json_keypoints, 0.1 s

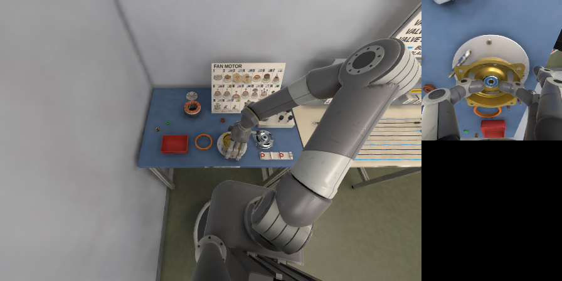R 451 139 38, -3 19 -98, -99 -13 1, 26, tips 0 -27 157, 30 94 176, 0 22 160, -30 95 176. Base. Camera 3 170 873, 46 10 -88, 21 -98 0
{"arm": {"points": [455.2, 115.5, 155.5, 473.9, 141.7, 37.6, 428.3, 135.8, 38.0], "thumb": [0.0, -26.8, 157.1], "index": [30.3, 94.4, 175.8], "middle": [0.0, 22.4, 159.7], "ring": [-30.3, 94.9, 176.4]}, "base": [0.0, 0.0, 0.000]}

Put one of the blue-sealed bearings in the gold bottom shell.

{"arm": {"points": [455.3, 115.4, 154.2, 477.4, 142.1, 36.3, 424.7, 135.3, 36.9], "thumb": [0.0, -30.0, 158.2], "index": [30.3, 96.1, 175.0], "middle": [0.0, 25.5, 160.9], "ring": [-30.3, 96.7, 175.5]}}
